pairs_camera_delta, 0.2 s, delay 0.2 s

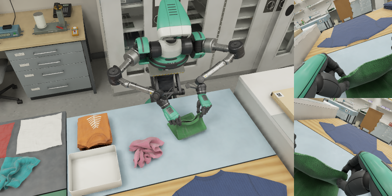R 194 156 1484, 36 70 62, 42 47 -78, 0, tips 16 39 123, 16 58 125, 7 45 63, -10 42 56, -22 42 51. L 334 111 1530, -17 88 44, -44 -47 77, 0, tips 16 -39 123, 16 -57 125, 7 -45 63, -10 -43 56, -22 -42 51. Base. Camera 2077, -1 -70 -71

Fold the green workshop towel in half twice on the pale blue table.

R: position x=-12 y=-3 z=+30 rotation rx=-6.0 ry=+2.2 rz=-2.1 thumb thumb_x=+0 thumb_y=+10 thumb_z=-3 index index_x=+2 index_y=-13 index_z=-5 middle middle_x=+0 middle_y=+0 middle_z=+0 ring ring_x=+0 ring_y=+0 ring_z=+0 little little_x=+0 little_y=+0 little_z=+0 | L: position x=-12 y=-3 z=+30 rotation rx=-5.5 ry=+2.4 rz=-2.2 thumb thumb_x=+1 thumb_y=-11 thumb_z=-4 index index_x=+2 index_y=+13 index_z=-5 middle middle_x=+0 middle_y=+0 middle_z=+0 ring ring_x=+0 ring_y=+0 ring_z=+0 little little_x=+0 little_y=+0 little_z=+0 | base forward=+0 left=+0 turn_left=+0.0
